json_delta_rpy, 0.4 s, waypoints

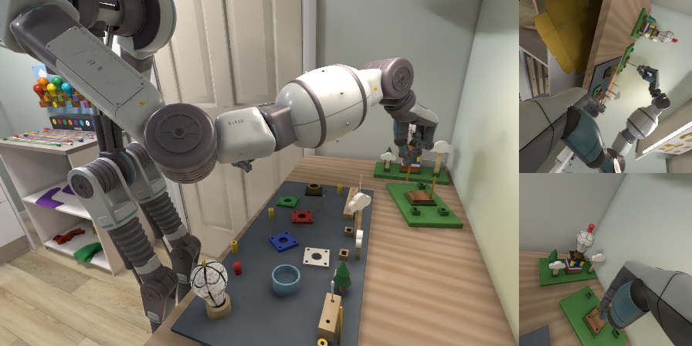R 835 58 138, 6 5 -100, 85 53 8, 0, tips 21 47 153, 25 67 155, 9 55 79. L 318 127 146, 30 -72 62, -69 29 66, 119, tips 21 14 152, 30 -130 154, 6 -130 154. Base. Camera 632 -689 415, -26 88 -40, 96 25 -7

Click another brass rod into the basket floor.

{"right": {"position": {"x": 51.1, "y": 12.0, "z": -12.9}, "rotation": {"roll": -0.2, "pitch": -0.6, "yaw": 1.1}, "thumb": {"thumb_x": 0.8, "thumb_y": 5.3, "thumb_z": -1.2}, "index": {"index_x": 0.3, "index_y": -4.8, "index_z": -1.8}, "middle": {"middle_x": 0.0, "middle_y": 0.0, "middle_z": -0.1}}, "left": {"position": {"x": 0.1, "y": 0.2, "z": -0.1}, "thumb": {"thumb_x": 0.0, "thumb_y": -0.2, "thumb_z": 0.1}}, "base": {"forward": 0.0, "left": -0.1, "turn_left": 0.0}}
